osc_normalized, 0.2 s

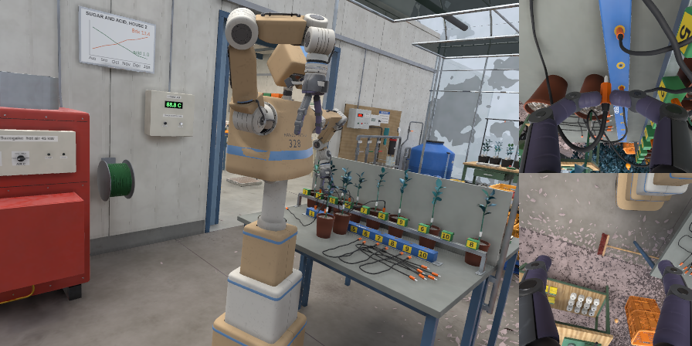R 275 -364 581, 0 0 -100, 0 100 0, 126, tips 0 -74 146, 0 74 147. L 30 625 174, 30 -18 -94, 39 92 -5, 7, tips 0 12 131, 0 -11 130. Base. Camera 648 -1255 625, -49 85 -18, 85 52 9

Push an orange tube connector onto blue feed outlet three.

[0.000, 0.000, 0.000, 0.000, 0.000, 0.000, -1.00, 0.000, 0.000, 0.000, 0.000, 0.000, 0.000, 0.225, 0.019, -0.186, -0.086, -0.239, 0.286, 1.00, 0.000, 0.000, 0.000, 0.000, 0.000, 0.000, 0.000, 0.000, 0.000]
